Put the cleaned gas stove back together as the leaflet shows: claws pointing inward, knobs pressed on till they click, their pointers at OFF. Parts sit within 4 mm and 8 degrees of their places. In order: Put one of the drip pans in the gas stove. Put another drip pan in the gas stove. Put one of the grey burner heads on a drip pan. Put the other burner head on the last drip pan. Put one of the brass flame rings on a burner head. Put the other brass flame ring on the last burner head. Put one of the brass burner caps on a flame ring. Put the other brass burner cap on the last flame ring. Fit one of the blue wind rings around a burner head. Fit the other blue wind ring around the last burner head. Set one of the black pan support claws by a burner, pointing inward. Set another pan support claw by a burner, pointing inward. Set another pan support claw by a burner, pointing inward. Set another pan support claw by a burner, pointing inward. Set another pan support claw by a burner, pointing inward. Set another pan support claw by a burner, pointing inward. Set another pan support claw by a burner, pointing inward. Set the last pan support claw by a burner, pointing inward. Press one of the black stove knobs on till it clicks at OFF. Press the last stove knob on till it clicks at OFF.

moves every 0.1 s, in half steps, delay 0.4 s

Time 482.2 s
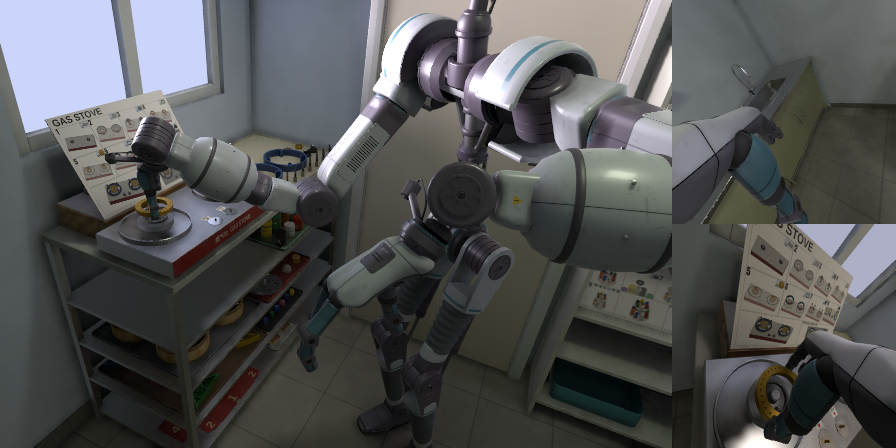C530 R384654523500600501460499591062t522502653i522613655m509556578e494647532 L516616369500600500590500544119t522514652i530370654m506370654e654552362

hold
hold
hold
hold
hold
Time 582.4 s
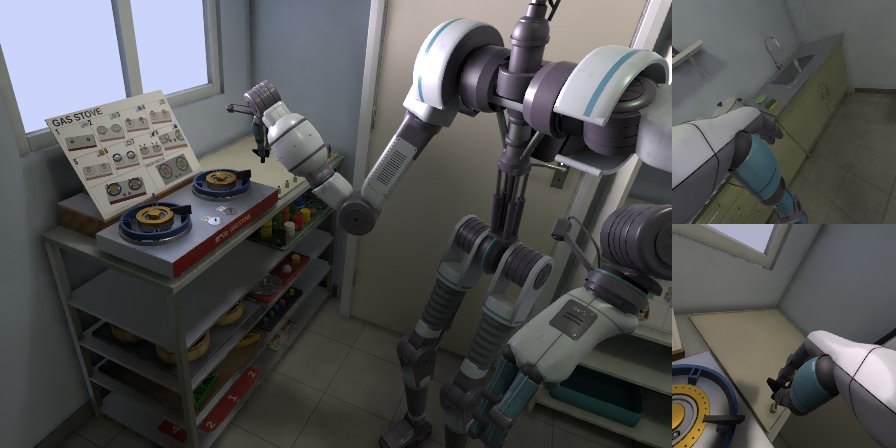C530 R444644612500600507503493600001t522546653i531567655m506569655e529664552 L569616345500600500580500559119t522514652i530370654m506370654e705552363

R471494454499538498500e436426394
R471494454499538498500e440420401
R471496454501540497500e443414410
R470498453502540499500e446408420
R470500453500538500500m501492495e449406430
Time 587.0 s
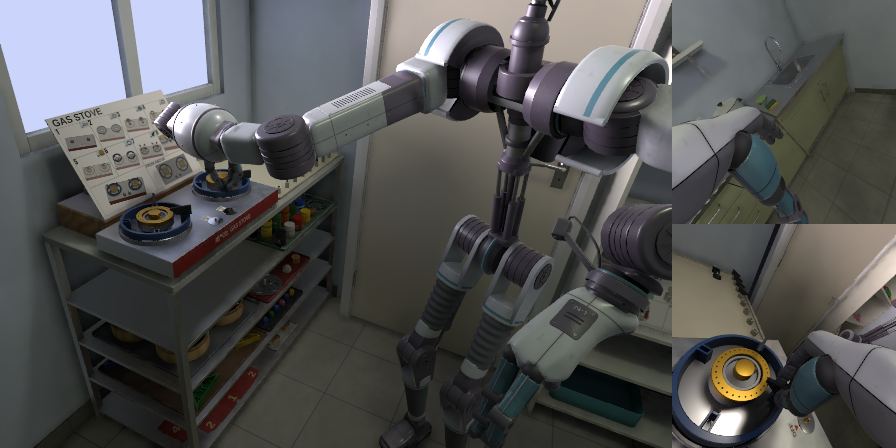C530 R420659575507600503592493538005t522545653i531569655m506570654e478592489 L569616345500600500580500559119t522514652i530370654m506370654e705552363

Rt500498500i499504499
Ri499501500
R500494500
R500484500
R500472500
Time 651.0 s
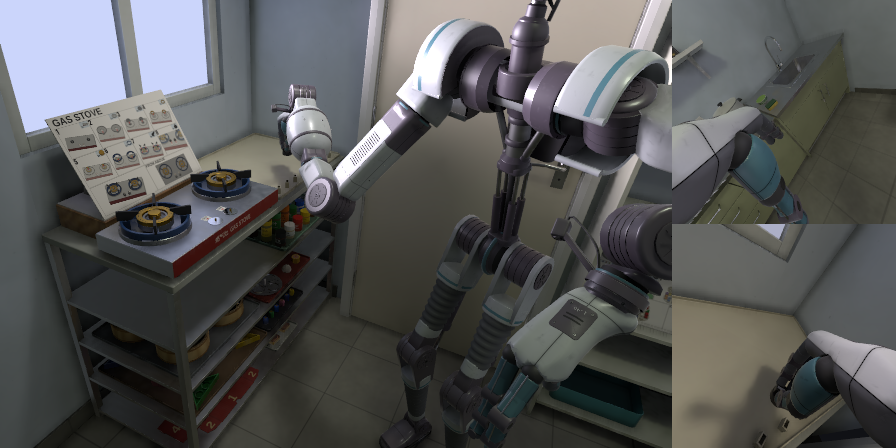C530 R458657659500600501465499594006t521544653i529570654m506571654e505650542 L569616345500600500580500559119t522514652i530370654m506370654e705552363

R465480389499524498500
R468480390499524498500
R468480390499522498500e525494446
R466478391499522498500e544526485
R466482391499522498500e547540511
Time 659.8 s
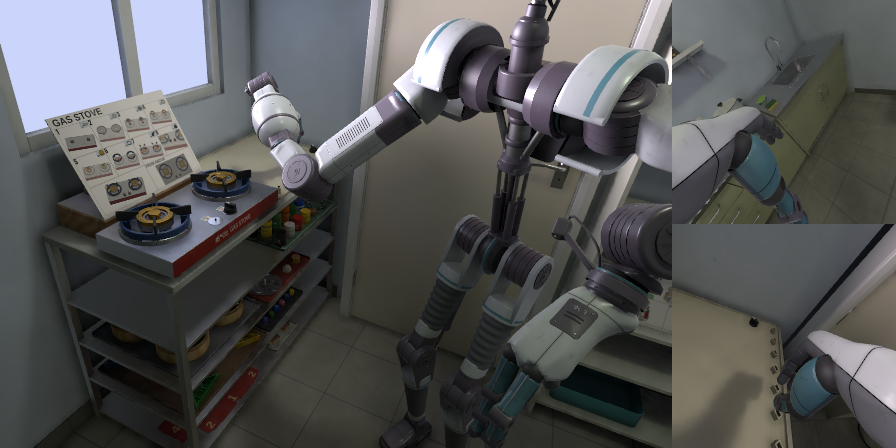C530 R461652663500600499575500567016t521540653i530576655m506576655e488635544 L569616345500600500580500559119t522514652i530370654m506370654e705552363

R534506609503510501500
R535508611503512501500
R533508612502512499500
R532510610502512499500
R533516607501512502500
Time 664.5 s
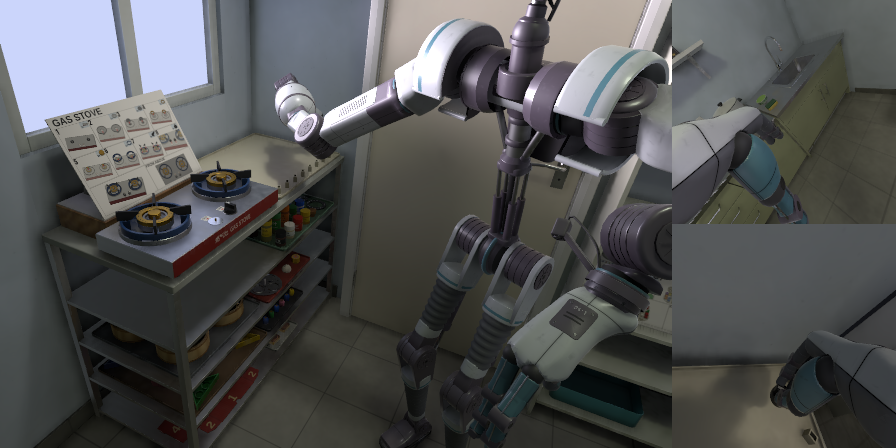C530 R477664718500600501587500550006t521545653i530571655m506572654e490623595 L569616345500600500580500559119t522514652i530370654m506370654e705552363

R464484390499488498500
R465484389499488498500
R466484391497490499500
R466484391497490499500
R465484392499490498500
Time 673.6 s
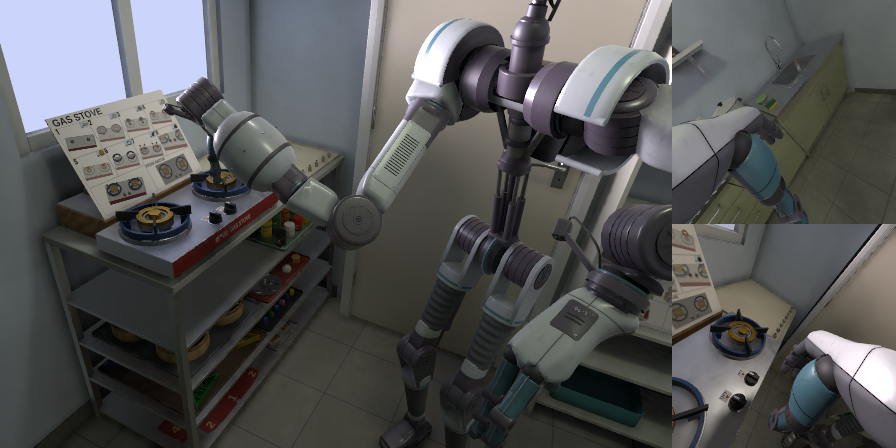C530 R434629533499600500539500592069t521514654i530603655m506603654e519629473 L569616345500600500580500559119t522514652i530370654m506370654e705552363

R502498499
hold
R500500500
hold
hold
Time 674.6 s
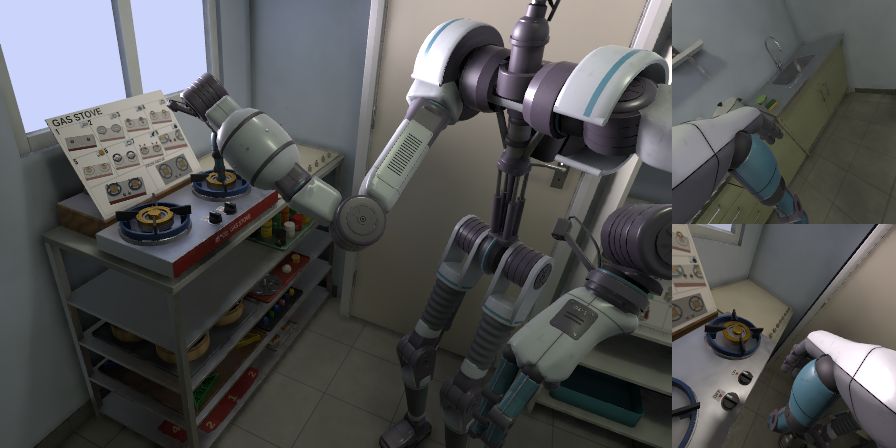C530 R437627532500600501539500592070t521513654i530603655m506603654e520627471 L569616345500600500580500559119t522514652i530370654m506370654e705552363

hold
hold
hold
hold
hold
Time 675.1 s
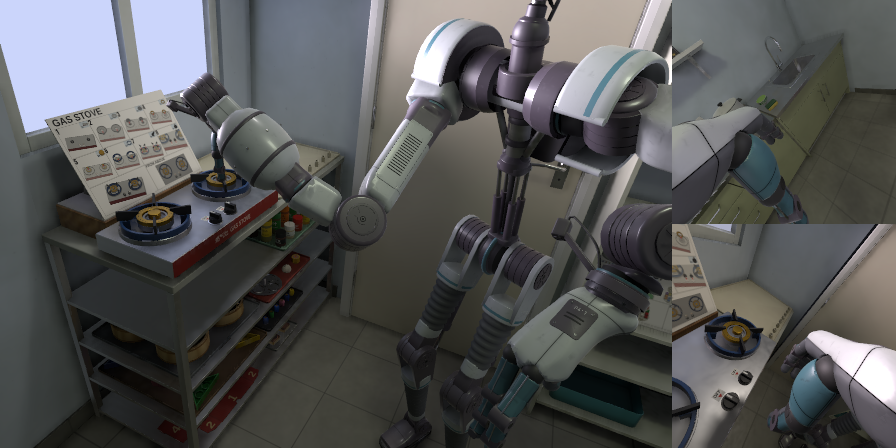C530 R437627532500600501539500592070t521513654i530603655m506603654e520627471 L569616345500600500580500559119t522514652i530370654m506370654e705552363

done
